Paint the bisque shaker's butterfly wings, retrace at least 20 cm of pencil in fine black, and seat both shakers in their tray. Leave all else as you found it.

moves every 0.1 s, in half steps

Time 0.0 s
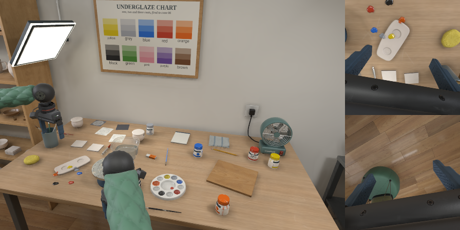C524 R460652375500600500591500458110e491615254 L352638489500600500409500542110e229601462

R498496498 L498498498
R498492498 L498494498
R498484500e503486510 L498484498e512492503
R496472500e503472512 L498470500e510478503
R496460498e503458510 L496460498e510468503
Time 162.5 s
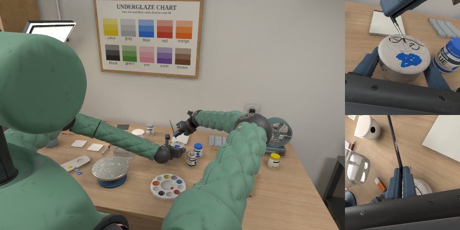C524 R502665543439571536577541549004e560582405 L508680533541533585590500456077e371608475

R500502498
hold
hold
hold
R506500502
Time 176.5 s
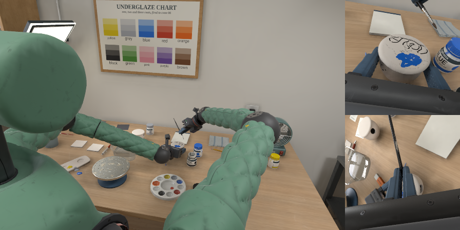C524 R510659542440571536577541549004e564580402 L508680533541533585590500456077e371607475

R500486494500498500500
R499474488502494498500
R492456468505476490500
R485444445511454481500
R478438423515434477500
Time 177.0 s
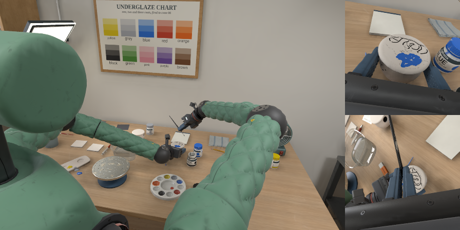C524 R508650533439575526566530569004e567573399 L508680533541533585590500456077e371607475

R473444407517420473500
R475450403519416475500 L500500498
R475452403521414477500 L498494498
R475458401521410481500e496476498 L494478496
R475462403519410483500 L484456491500498502500
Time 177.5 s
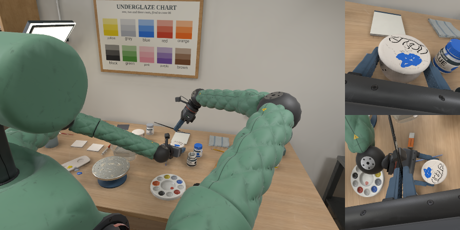C524 R501638508448585495499505600004e571561394 L507678532541534584590500456077e370606475

R475470403519410485500 L453436482500492500500
R475476403519410489500 L424428470502486500500
R477488403518408491500 L404428465502482500500e434470493
R479496407516408493500 L398430463500480500500e435468491
R479508407514408495500 L394436463500478500500
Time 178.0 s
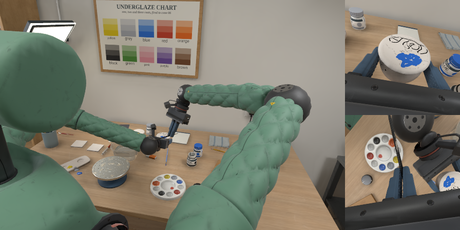C524 R495635483469592475425493565004e574554390 L484659524529534590595500470077e352596474

R479518409514408495500 L392442461500478500500
R479526411512410497500e498508504 L388446460500478500500
R479534411512410497500 L384452458502478500500
R479546409510408497500 L380462456502476502500e425492474
R479552411508408498500 L380474456500476502500e430496471
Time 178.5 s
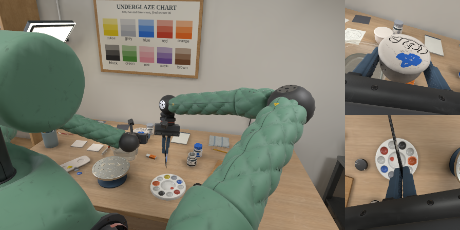C524 R489644460496596471401492485004e576554388 L453648513510534593599500489077e329592467

R479562411508408498500 L378486456500476500500e426498468
R478572413506410498500 L376496454500476500500e426504464
R478574415506412498500 L378504454502476500500
R478580417504412496500e487534523 L378516454500476500500
R478582421504416494500e475526529 L380522456500476500500
